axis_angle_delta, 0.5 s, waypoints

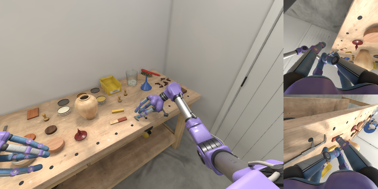R 674 -295 62, 19 74 -64, 48 50 72, 0, tips 0 28 160, 32 5 190, -1 36 190, -32 3 190. L 501 231 186, -5 -70 -71, 33 66 -67, 0, tips 0 -28 159, 32 -5 189, -1 -36 190, -32 -4 190. Camera 100 -36 667, 74 -34 -58, -41 -91 0

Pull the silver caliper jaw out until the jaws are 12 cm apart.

right position: -1.0 0.0 -1.9; rotation: -0.40 0.11 0.91 0.8; thumb: 0.0 0.0 0.0; index: 0.0 0.0 0.0; middle: 0.0 -0.2 0.0; ring: 0.0 0.0 0.0
left position: 1.4 -2.1 -0.4; rotation: -0.36 0.71 0.61 8.4; thumb: 0.0 -0.1 0.0; index: 0.0 0.0 0.0; middle: 0.0 0.4 0.0; ring: 0.0 0.0 0.0
